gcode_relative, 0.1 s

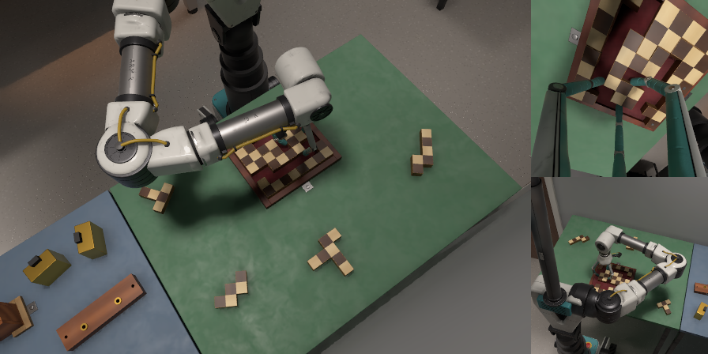R 402 -74 30, -1 1 -100, -100 6 1, 59, tips 0 -39 200, 28 14 201, -33 18 201. Base. Camera 796 -373 961, -35 17 -92, 57 82 -7

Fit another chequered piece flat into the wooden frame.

G91 G1 X-0.3 Y-0.2 Z0.6 A0.0 B0.0 C0.0 S59.9
M100 (thumb) 0.0 -2.3 0.2
M100 (index) 1.1 0.8 -0.7
